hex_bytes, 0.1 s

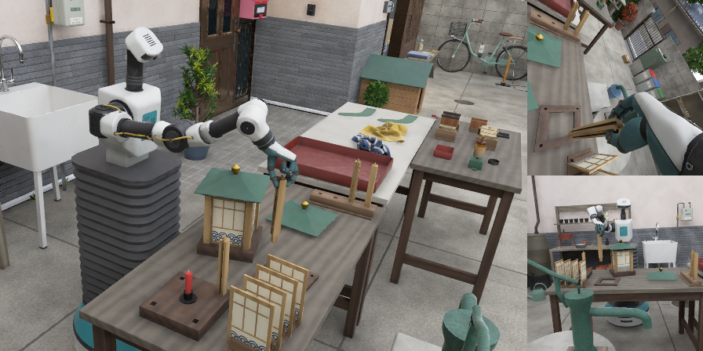R 107 625 1374, 8 98 -17, 93 -1 36, 18, tips 15 30 124, 24 63 125, 6 64 125, -10 38 58, -21 40 52. Base. Camera 1758, 3 40 91, 100 -8 0

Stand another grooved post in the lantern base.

72071B7618267FB8C9F5E800800800800800800800800800800800800800800800800800800
